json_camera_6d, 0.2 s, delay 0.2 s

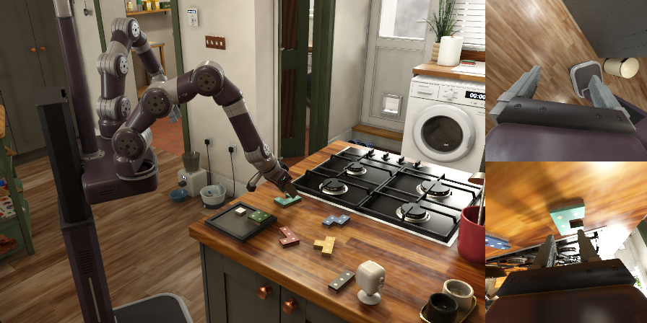R 159 101 1456, 51 58 63, -57 -32 75, 43. L -307 -202 1942, 36 89 27, -3 30 -95, 94. Base. Camera 754, -3 -91 -42
{"right": {"position": [0.159, 0.101, 1.456], "rotation": [-0.641, 0.749, -0.169, -0.573, -0.320, 0.754], "gripper": 0.043}, "left": {"position": [-0.307, -0.202, 1.942], "rotation": [0.931, -0.337, -0.138, -0.031, 0.304, -0.952], "gripper": 0.094}, "base": [0.000, 0.000, 0.000]}

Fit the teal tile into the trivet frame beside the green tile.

{"right": {"position": [0.168, 0.117, 1.468], "rotation": [-0.636, 0.750, -0.181, -0.580, -0.310, 0.753], "gripper": 0.043}, "left": {"position": [-0.306, -0.202, 1.942], "rotation": [0.931, -0.338, -0.138, -0.031, 0.304, -0.952], "gripper": 0.094}, "base": [0.000, 0.000, 0.000]}
